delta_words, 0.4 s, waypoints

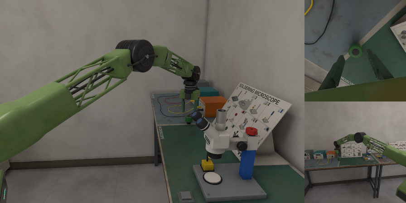R 220 421 1145, 0 100 0, 89 0 -46, 62. Base. Camera 498, 0 29 96, 100 2 0

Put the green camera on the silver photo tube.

R down 50
